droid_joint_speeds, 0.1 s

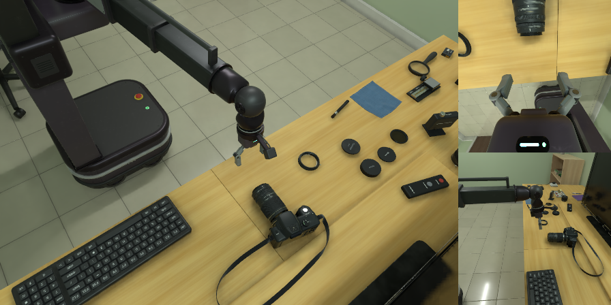R joints 81 176 202 -3 -79 13, 174 -888 128, -1 -20 -98, -100 7 0, 70. Torso joints 554. Camera -204 -1237 889, 37 43 -82, 81 -59 5

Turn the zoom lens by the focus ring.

[0.00, 0.001, 0.001, 0.00, 0.00, 0.00, 0.00, -0.101]
